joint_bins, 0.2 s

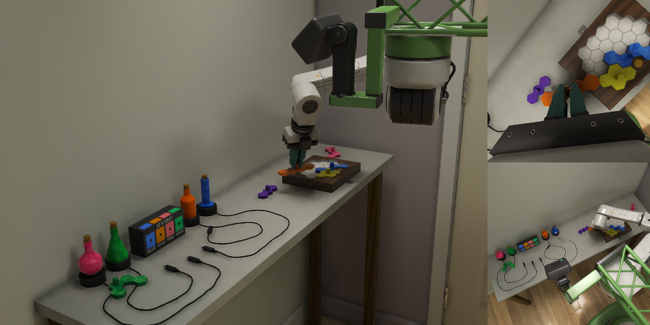R joints 87 96 -102 117 -111 72 82, 705 -252 892, 24 -25 -94, -73 -68 -1, 12. Torso joints 370. Base. Camera 142 1310 1484, 40 -85 -34, -91 -42 -4

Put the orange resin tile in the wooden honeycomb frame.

138 128 128 114 131 130 133 0 128 128 128 128
